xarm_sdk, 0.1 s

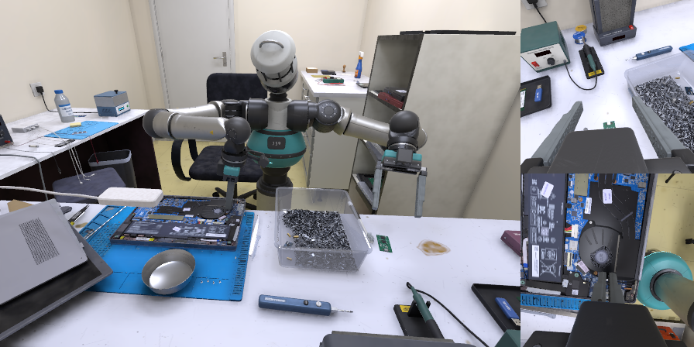R 355 -133 38, -1 -14 -99, -100 -2 1, 4. L 472 282 127, 72 -20 -66, -27 -96 0, 79. Camera 992 -1 472, -89 -6 -46, -7 100 1
right.set_servo_cartesian([355.5, -132.8, 37.6, 179.6, -7.9, -89.0])
right.set_gripper_position(37)
left.set_servo_cartesian([472.3, 282.2, 126.9, -180.0, -48.5, -15.6])
left.set_gripper_position(840)

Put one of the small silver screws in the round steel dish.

right.set_servo_cartesian([357.0, -133.0, 42.1, 179.5, -8.0, -89.0])
right.set_gripper_position(46)
